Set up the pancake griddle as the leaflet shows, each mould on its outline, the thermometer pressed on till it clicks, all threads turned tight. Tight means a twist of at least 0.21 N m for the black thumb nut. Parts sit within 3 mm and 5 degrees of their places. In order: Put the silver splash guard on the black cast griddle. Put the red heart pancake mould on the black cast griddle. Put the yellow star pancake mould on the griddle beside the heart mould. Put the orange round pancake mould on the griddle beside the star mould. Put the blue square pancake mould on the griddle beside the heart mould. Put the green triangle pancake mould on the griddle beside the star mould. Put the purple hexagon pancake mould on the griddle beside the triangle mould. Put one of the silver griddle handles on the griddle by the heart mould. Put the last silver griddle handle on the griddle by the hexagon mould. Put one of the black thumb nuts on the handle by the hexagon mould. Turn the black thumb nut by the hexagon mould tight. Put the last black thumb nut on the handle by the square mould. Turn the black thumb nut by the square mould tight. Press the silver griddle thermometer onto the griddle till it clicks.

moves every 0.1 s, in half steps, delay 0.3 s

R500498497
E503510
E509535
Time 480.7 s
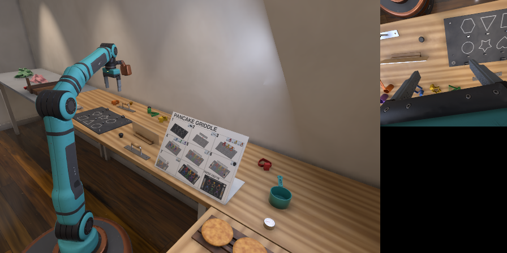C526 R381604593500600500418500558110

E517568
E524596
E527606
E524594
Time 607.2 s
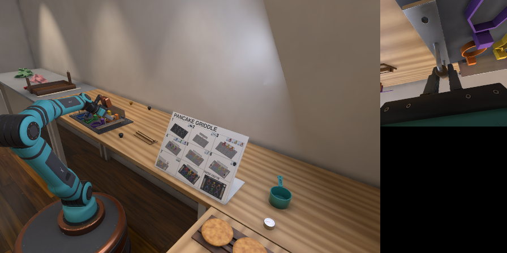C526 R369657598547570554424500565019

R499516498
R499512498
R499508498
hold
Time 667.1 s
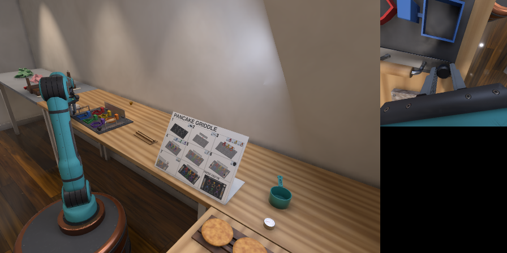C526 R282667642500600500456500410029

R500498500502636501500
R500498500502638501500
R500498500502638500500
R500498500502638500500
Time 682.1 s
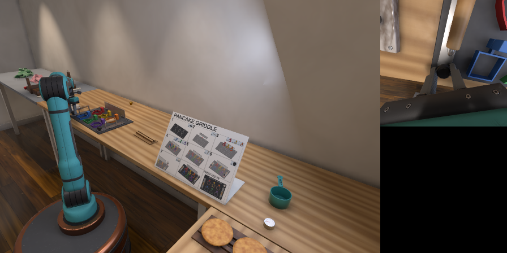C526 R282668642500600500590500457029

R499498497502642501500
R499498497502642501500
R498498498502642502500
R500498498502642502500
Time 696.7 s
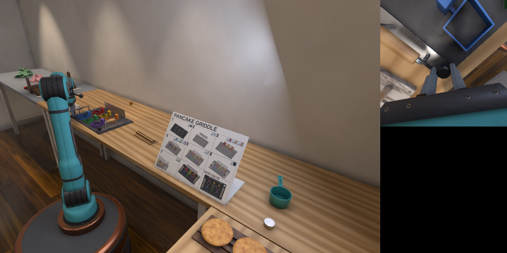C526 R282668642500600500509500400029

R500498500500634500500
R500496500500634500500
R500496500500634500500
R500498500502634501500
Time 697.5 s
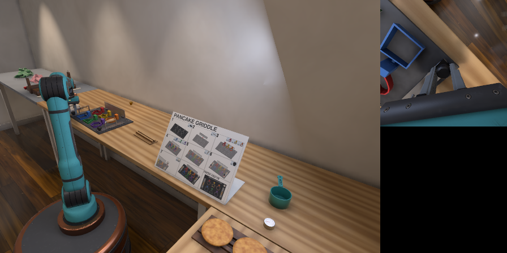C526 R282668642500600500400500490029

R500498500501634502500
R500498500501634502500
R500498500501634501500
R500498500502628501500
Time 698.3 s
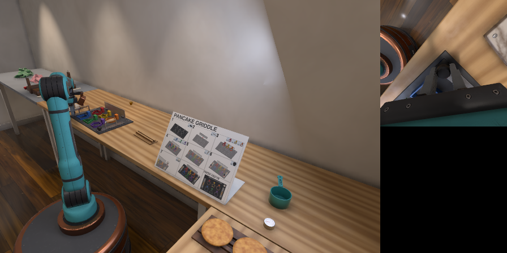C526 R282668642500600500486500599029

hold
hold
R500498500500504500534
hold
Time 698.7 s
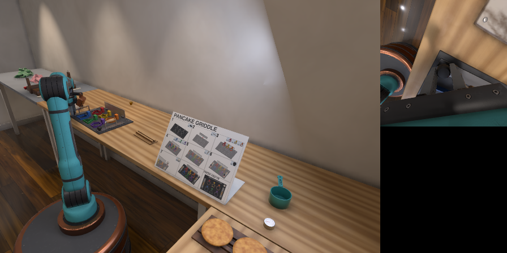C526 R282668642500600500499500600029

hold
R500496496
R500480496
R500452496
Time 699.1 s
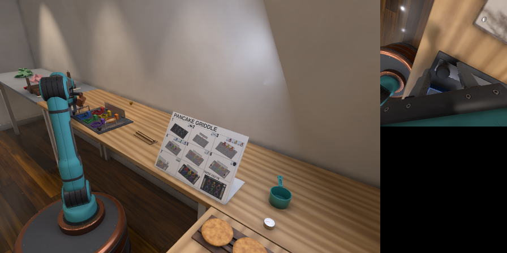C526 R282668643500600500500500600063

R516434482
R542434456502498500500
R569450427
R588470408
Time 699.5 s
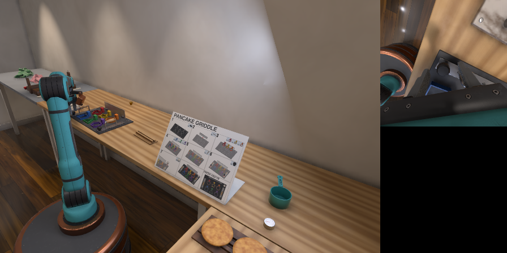C526 R282663642500600500501500600063

R596486398
R598494396
R600496394498498500500
R600496394
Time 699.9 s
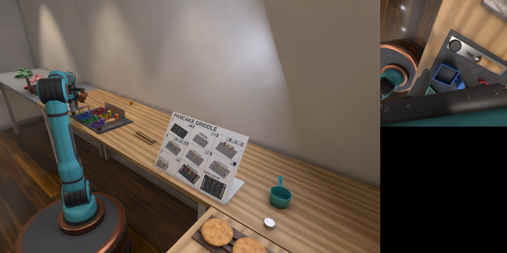C526 R295657629500600501500499600063

R600496394500498498500
R601496395
R603496395500498496500
R603496397
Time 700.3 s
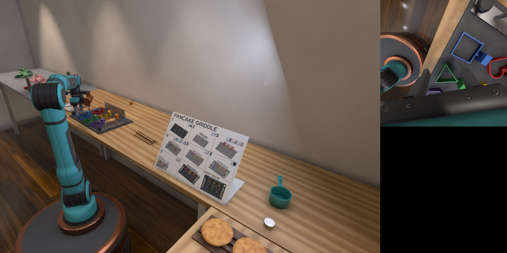C526 R312656611499600500499500600063

R603496397
R604496398500500496500
R604496398500500494500
R604496398
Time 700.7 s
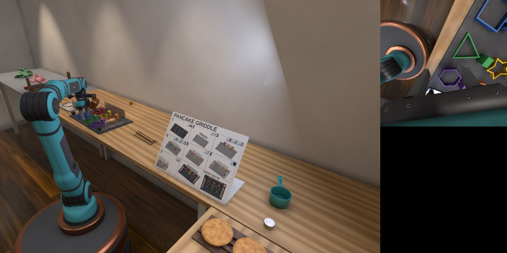C526 R329656594500600501498499600063

R604496398498498492500
R604496398
R604494400500498492500
R600494402500500492500
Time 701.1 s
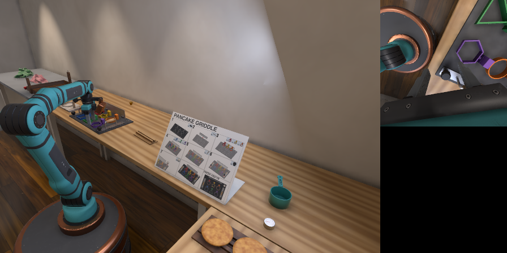C526 R347656577502600501498499600063

R597494409500500492500
R590496413498500492500
R588496418498500492500
R584496422498500492500
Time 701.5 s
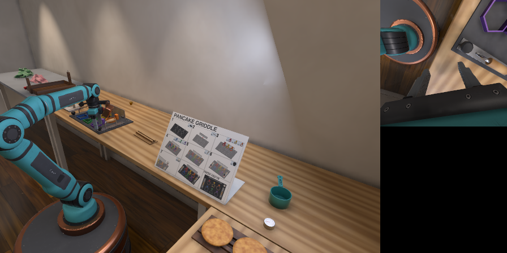C526 R364655560505600501497499600063

R580496424498500492500
R578496428498500492500
R576496430
R576496432498500492500
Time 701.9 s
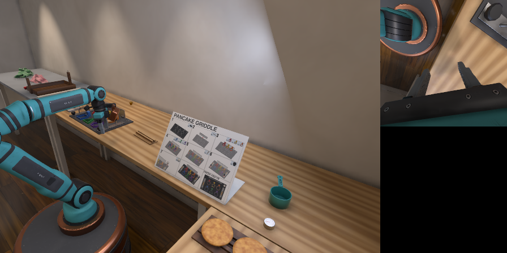C526 R378655547508600501497499600063

R576496430
R578494430498500492500
R578494430
R580496428498500492500
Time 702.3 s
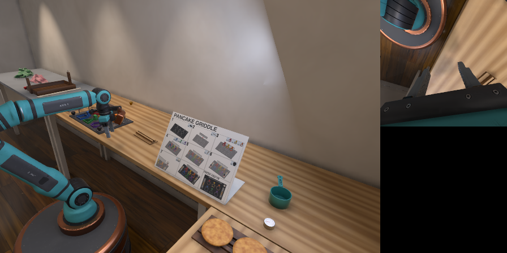C526 R391655535511599501497499600063

R582496426
R584496425498500492500
R589496421
R591496417498500492500
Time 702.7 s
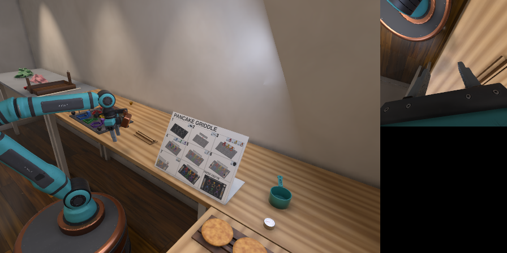C526 R404654523514599501497499600063

R580496424
R554496450
hold
hold
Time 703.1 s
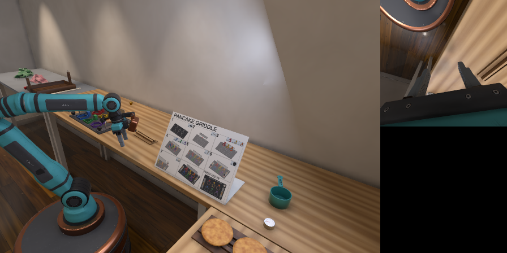C526 R418654510517599502497499600063

hold
hold
hold
hold
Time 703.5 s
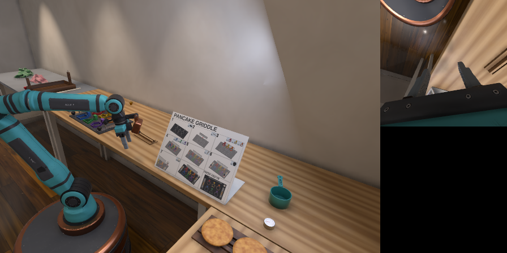C526 R421654507518598501497500600063

R502500500
hold
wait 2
R535498467500498496500
R570496434
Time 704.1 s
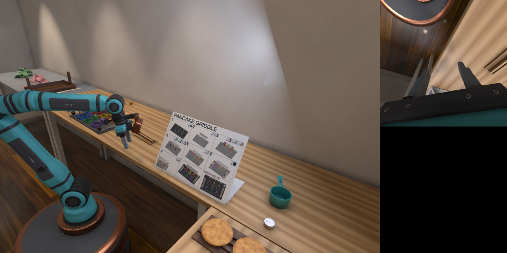C526 R421654507518598501497500600063

R599496407500500494500
R606496400500500494500
R606496398500500492500
R606496398500500492500
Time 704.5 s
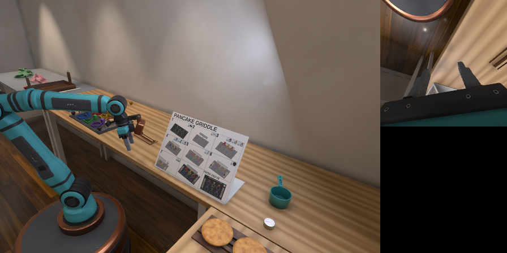C526 R430653499520598501496500600063

R608496398498500492500
R608496396498500492500
R608496398498500492500
R606496398
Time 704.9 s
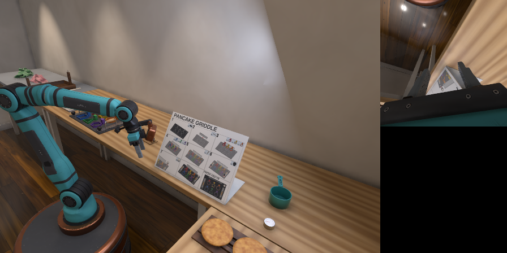C526 R448653483523597502496499600063

R606496400498500494500
R608496401498500494500
R610496403
R610496405500500496500
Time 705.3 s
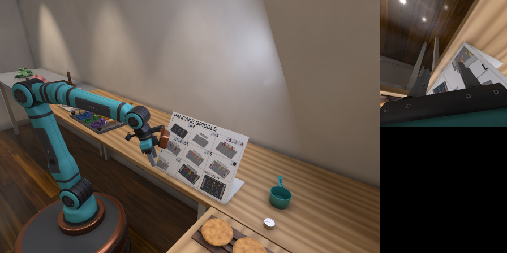C526 R466653466526596502496499600063

R612496409
R612496411
R614498413498500500500
R614498415
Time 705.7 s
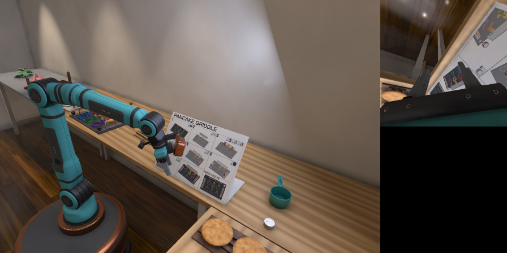C526 R485652450528596502495499600063

R616500417498500502500
R616500419500500504500
R618500423500500506500
R620502428500500508500
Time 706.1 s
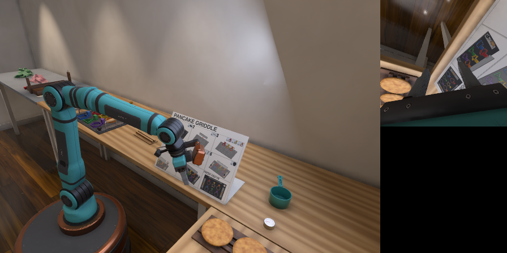C526 R505652435527596502495500600063

R621502432498500508500
R623502434498500510500
R623502438497500512500
R625504442499500514500
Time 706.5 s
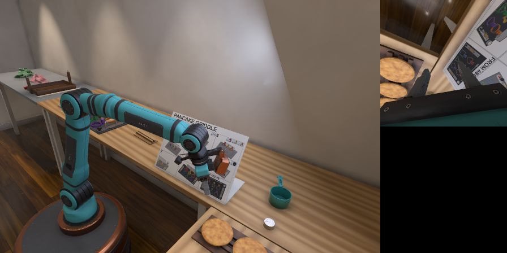C526 R526653423523597502495499600063

R625506444499500516500
R625506446499500516500
R616504451499500516500
R606502457499500514500
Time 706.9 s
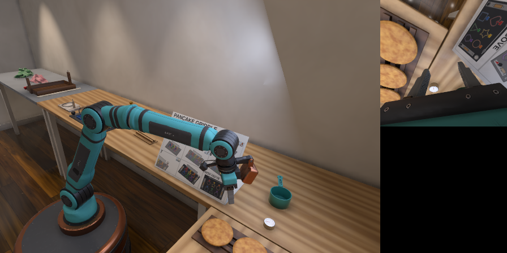C526 R547654412515599501495500600063

R588502462499500512500
R565502471500500508500
R545502480500500506500
R533500486500500504500
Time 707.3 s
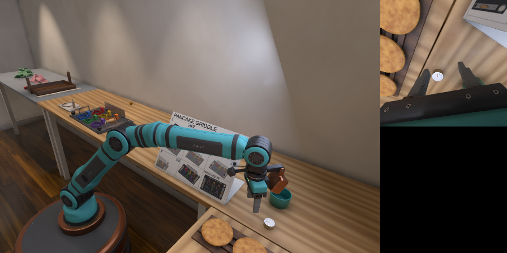C526 R566655404506600501495500600063

R529500485500500504500
R531502483500500504500
R529504485500500506500
R520518491
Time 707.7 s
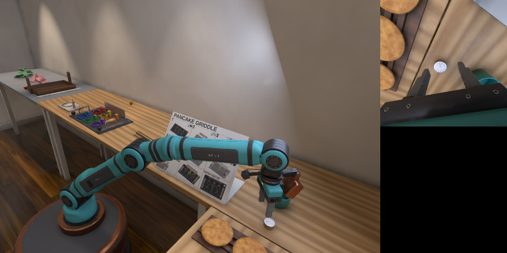C526 R574655401503600501495500600063

R510534494
R498528500
hold
hold
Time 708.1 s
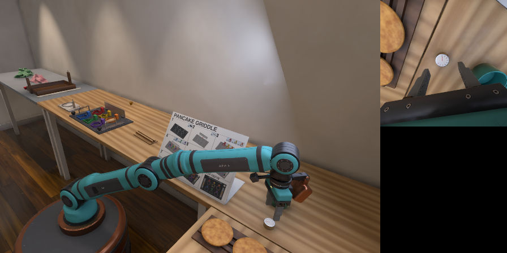C526 R579659399500600500495500600063

R498502500
hold
hold
R494520496498504500500
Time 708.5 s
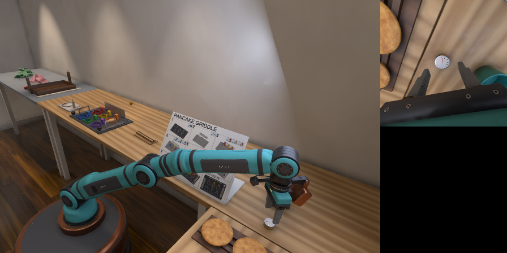C526 R579661399500600500495500600063

R492540494498510500500
R492554496
R494550498
R496542500
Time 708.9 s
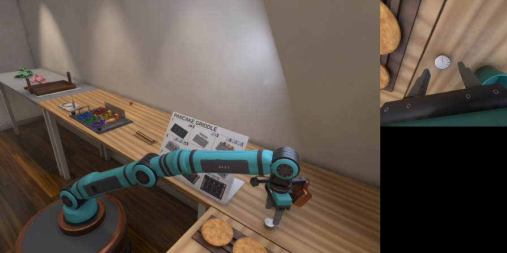C526 R579664398500600500497500600063

R496528500
R496514500
hold
hold
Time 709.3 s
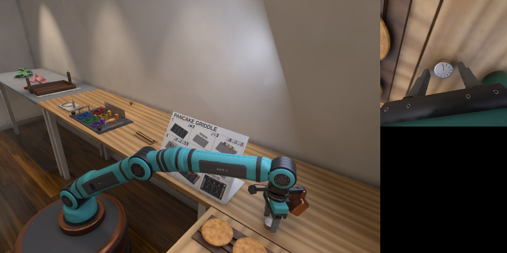C526 R578672398500600500500500600063

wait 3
R496496500
R494494500
hold
hold
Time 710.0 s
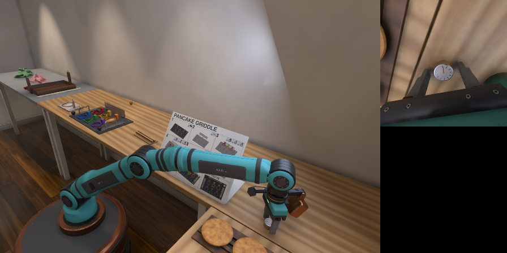C526 R578673398500600499500501600063

hold
hold
R496498500500502500460
R496498500500502500460
R496496500500500500460
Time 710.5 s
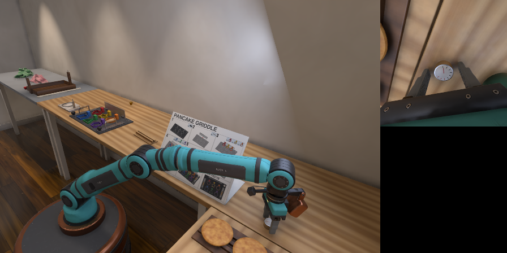C526 R578672398500600499500501600063

R498496500500500500490
R496484500500500500490
R492460502500500500490
R476440510
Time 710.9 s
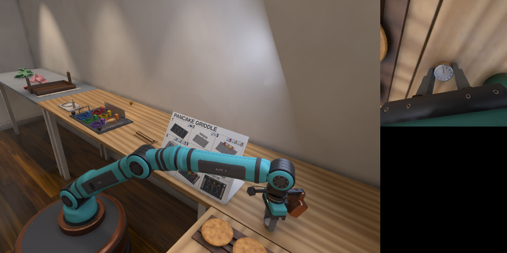C526 R578672398500600499500501600039

R450438524
R424446538
R402454550
R388458556
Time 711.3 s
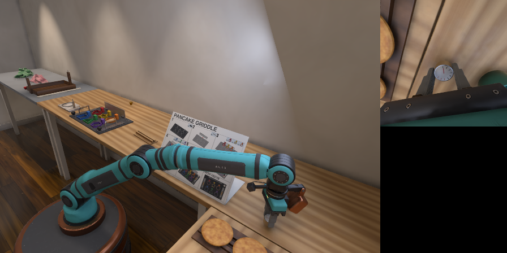C526 R575665400500600499500501600039

R380458560
R376458562
R376458564
R376458564
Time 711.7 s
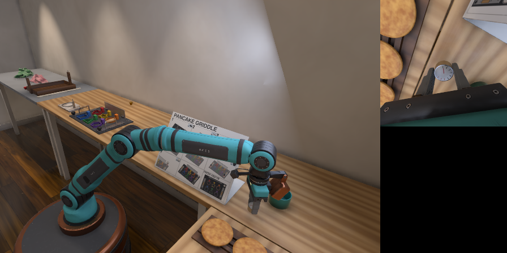C526 R558658409500600499500501600039

R376458564
R376458564
R376460566
R378464568
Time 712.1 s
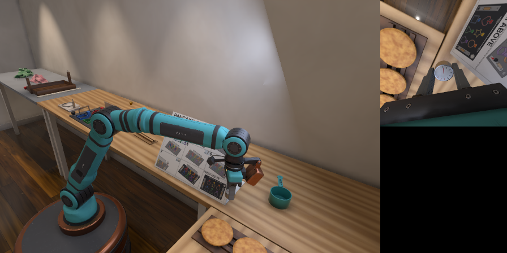C526 R537652419500600499500501600039

R378468570
R378470572
R380474574502502500500
R380478578
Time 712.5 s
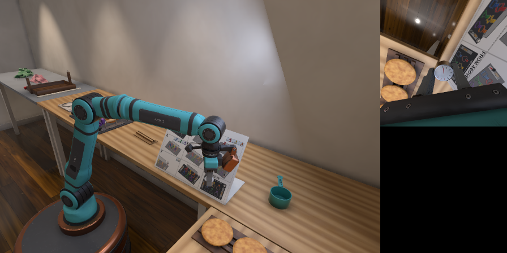C526 R517646431500600499500501600039

R382484580
R385488583
R387492585500502500500
R387496589
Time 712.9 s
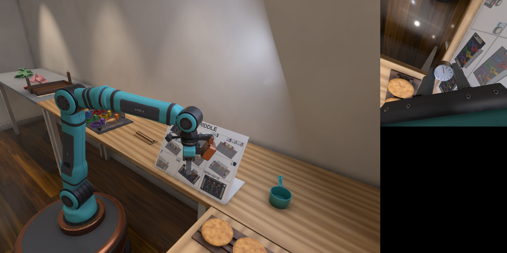C526 R497643444500600500501500600039

R389500591
R389502592502502500500
R393508594
R396510596
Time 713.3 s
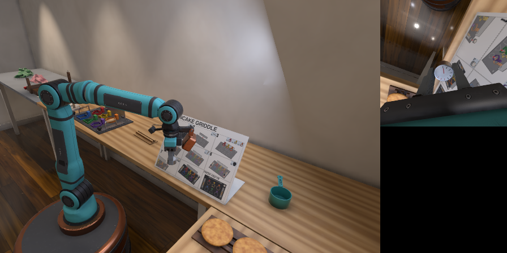C526 R478642459500600499502501600039

R398516596500502500500
R400516596500504500500
R426514572
R457506541
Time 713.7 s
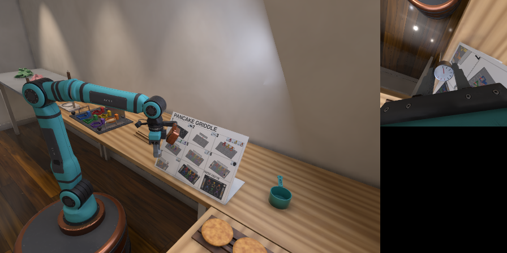C526 R460645475500600499503501600039

hold
hold
hold
hold
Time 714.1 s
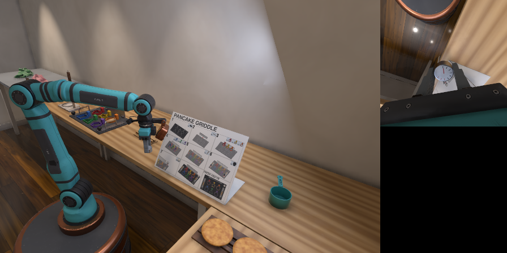C526 R451647485500600499504501600039

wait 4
R469506533
R439514569
R414518600500502500500
R410518608
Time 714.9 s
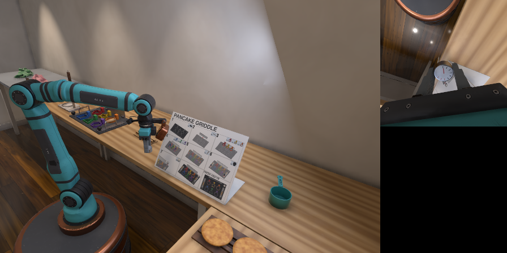C526 R451647485500600500504500600039

R413518612
R417518614502502500500
R420516618
R424516620
